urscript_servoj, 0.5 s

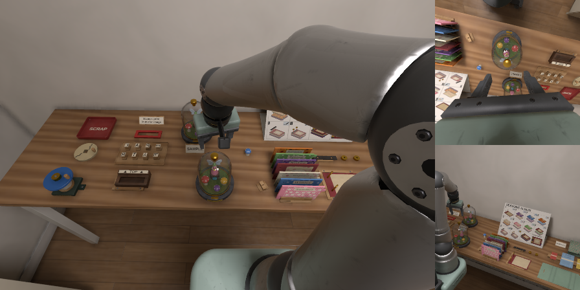R joints -34 0 -10 126 -2 44 11, 397 157 293, 17 5 -98, -26 97 0, 70. Torso joints 562. Base. Head 0 52. Camera 8 150 767, 62 0 -78, 0 -100 0
servoj([-0.6011, -0.0018, -0.1699, 2.1965, -0.0420, 0.7725, 0.1976])
rq_move(92)
set_torso([0.562])
set_base([0.000, 0.000, 0.0000])
set_head([-0.0005, 0.9000])

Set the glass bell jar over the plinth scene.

servoj([-0.6006, -0.0072, -0.1690, 2.1919, -0.0432, 0.7834, 0.1985])
set_base([0.000, 0.000, -0.0001])
set_head([-0.0019, 0.8999])
